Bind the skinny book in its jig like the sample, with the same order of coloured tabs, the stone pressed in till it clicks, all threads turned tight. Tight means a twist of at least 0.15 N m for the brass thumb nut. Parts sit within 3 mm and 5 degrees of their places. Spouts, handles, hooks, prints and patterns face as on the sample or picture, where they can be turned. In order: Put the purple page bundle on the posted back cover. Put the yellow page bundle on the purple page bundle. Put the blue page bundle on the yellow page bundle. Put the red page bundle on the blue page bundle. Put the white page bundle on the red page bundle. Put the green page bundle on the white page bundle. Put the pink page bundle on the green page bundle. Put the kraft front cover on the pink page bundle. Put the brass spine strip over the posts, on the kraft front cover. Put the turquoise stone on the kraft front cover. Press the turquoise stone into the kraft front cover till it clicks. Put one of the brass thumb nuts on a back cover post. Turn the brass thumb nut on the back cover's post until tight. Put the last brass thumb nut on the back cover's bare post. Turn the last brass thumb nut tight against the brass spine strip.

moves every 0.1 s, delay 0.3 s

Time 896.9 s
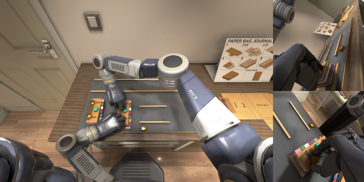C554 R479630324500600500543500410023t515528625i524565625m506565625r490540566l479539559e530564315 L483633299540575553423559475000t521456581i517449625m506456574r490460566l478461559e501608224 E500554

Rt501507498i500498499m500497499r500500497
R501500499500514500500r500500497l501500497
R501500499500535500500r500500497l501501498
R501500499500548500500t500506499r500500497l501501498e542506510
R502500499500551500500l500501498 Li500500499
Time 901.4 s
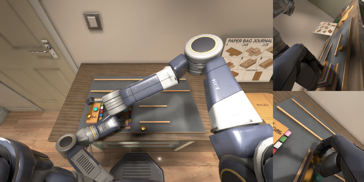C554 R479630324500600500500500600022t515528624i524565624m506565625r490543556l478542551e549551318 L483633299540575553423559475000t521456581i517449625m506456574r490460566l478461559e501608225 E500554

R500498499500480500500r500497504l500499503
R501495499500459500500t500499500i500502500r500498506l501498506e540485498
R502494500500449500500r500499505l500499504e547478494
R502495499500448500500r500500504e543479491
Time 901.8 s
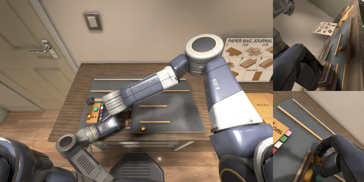C554 R479630324500600500488500599024t515527624i524566625m506567625r490541559l478541553e552550318 L483633299540575553423559475000t521456581i517449625m506456574r490460566l478461559e501608225 E500554

R501497498500457500500l500500502e529481491 L500503499
R499498499500467501500r500500502
R499499499499473501500r500500502e505481494 Li500499500
R500499500499474500500l500500501e495473493
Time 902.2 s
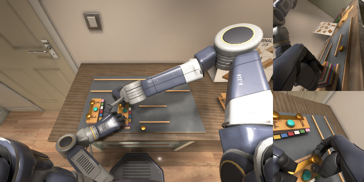C554 R479628324501600501426500567025t515527624i524567625m506567625r490540564l478539557e568541315 L483633299540575553423559475000t521456581i517450625m506456574r490460566l478461559e500608224 E500554

R500499501500476500500e498487496
R499499501501479501500e512513501
R500500500500480500500
R501500499500480500500
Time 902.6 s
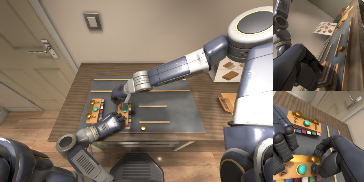C554 R479628324501600500407501538026t515527624i524567625m506567625r490540566l478539559e568534313 L483633299540575553423559475000t521456581i517449625m506456574r490460566l478461559e500608224 E500554

R500500498500480500500
R500500498500475500500
R500499499500466500500e500541503
R500499499500460500500
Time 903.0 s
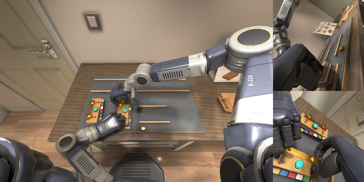C554 R479628324500600500400500509026t515527624i524567625m506567625r490540566l478539559e574544314 L483633299540575553423559475000t521456581i517450625m506456574r490460566l478461559e500608224 E500554

R499500499501454500500e472528507
R499501499501449500500e460518508
R499500499500447500500
R500500499500447499500e444503505
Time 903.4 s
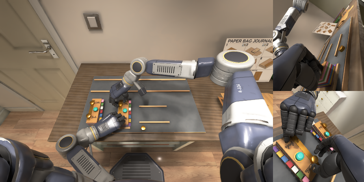C554 R479628324500600500409500459026t515527624i524567625m506567625r490540566l478539559e575561315 L483634299540575553423559475000t521456581i517450625m506456574r490460566l478461559e500608224 E500554

R500502499501447499500e440496502
R500503500501447499500
R501504500501446499500e444495492
R501504500501449499500e450495490
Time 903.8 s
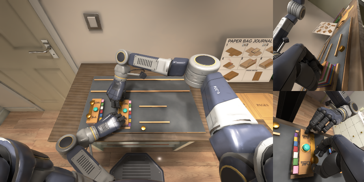C554 R479629324500600500465500406026t515527624i524567625m506567625r490540566l478539559e555567318 L483634299540575553423559475000t521456581i517449625m506456574r490460566l478461559e501608224 E500554

R501502500501467499500e468495493
R501500500501487499500
hold
hold
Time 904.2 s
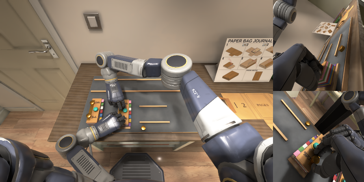C554 R479630324500600500537500407026t515527624i524567625m506567625r490540566l478539559e533564315 L483633299540575553423559475000t521456581i517449625m506456574r490460566l478461559e501608224 E500554

R501500499500500500500
R500500499
Rt500505500i499497500m500496500
hold
Ri500497500m500496500
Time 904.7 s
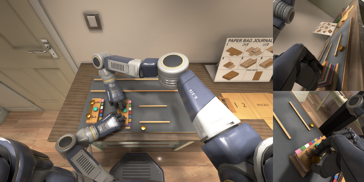C554 R479630324500600500542500409026t515527624i524567625m506567625r490540566l478539559e530563315 L483633299540575553423559475000t521456581i517449625m506456574r490460566l478461559e501608224 E500554

Rt500499500i500497501m500497501
Rt500501499i500501500m500501500
Rt501506499i499500500m500498499r500500499l501500500
Rt501508498i500500499r500500497l501500498
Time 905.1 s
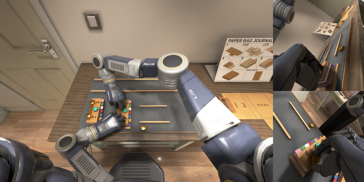C554 R479630324500600500542500409020t515529625i523564625m506564625r490540566l478539559e529563315 L483633299540575553423559475000t521456581i517449625m506456574r490460566l478461559e501608224 E500554

hold
R501500499500510500500i500499500m500497499r500500497l500500497
R501500499500530500500r500500497
R501500499500545500500r500500497l500500498e543506508
R501500499500551501500r500500497l500501498
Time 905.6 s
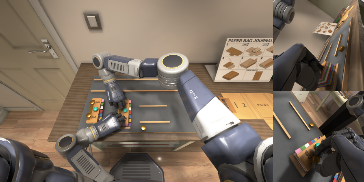C554 R479630324500600500542500409018t515530624i524564625m506564625r490540564l479540557e530563314 L483633299540575553423559475000t521456581i517449625m506456574r490460566l478461559e501608224 E500554

R501500499500552501500i500498499r500501498l500501498e556504505
R501500499500552501500
R500499499500552500500e556499496
R500499499500552500500r500501499l500500499
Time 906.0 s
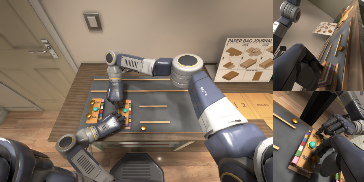C554 R479631324500600500486501401018t515531624i523564625m507564625r490540560l479540555e545566317 L483633299540575553423559475000t521456581i517449625m506456574r490460566l478461559e501608224 E500554

R500500499500551501500e544487492
R500499499500549501500
R500499499500544501500e515460496
R499499499500532501500
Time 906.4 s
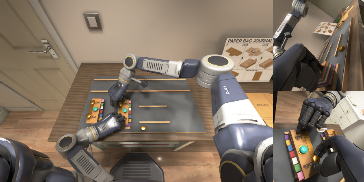C554 R479631324501600500415501447018t515531624i524564625m507564625r490541559l478541553e572564316 L483634299540575553423559475000t521456581i517449625m506456574r490460566l478461559e500608224 E500554

R499499500500523500500
R499500500500519500500t500503500i500499500e488463498
R500499500500518500500r500500501l501500501
R500499499500518500500e475459495
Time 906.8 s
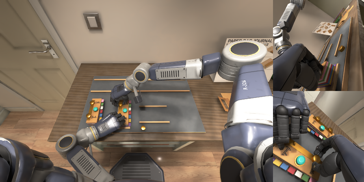C554 R479631324500600500400500501018t515531624i524564625m507564625r490542558l478541553e575548315 L483633299540575553423559475000t521456581i517449625m506456574r490460566l478461559e500608225 E500554

R500500499500518500500e477468495
R500500498500518500500l500500501e489490499
R500500498500518500500
R500500499500518501500i499498500e513526506
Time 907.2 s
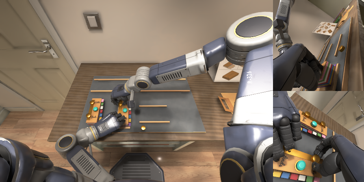C554 R479630324501600500404500528018t515531624i524565625m507564625r490542559l479541554e566532313 L483633299540575553423559475000t521456581i517449625m506456574r490460566l478461559e501608224 E500554

R500500500500518501500t501504499
R500499500500518500500t501505498i499498499l500500499
R499499500500513500500t501504499r499500499
R499499500500506500500t501503499r499500500
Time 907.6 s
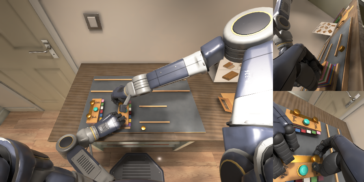C554 R479631324500600500413500549018t514531624i524564625m507564625r490542560l479541554e568537314 L483634299540575553423559475000t521456581i517449625m506456574r490460566l478461559e501608224 E500554

Ri500499500l501500501
Rm500498499r500500501
hold
R500500499500514500500t500508498i500497499m499496498
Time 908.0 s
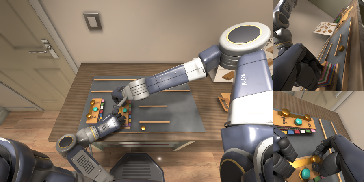C554 R479631324500600500423500564018t515530624i523564625m507563625r490541559l478541553e569543315 L483634299540575553423559475000t521456581i517449625m506456574r490460566l478461559e501608224 E500554

R500500499500537500500t501512497i499495499m499494498r500501498l500500499e479518507
R499500499500552500500t501513496i499494498l500500498e460520508
R499500500501557499500t502514496i499493498m500494498r500501497
R500499500501545499500t502516495i499493498l500501498e459514503
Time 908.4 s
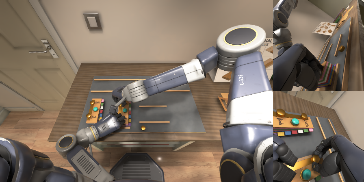C554 R479631324500600500434500575017t515531624i524564625m506562624r490542560l479541554e568544316 L483634299540575553423559475000t521456581i517449625m506456574r490460566l478461559e500608224 E500554

R500499500501522499500t502517495i499493498m500494498r500501498
R500500500500506500500t503518495m500493498
R501500500500501500500t503518494i499492498m500493497 Li500500499
hold
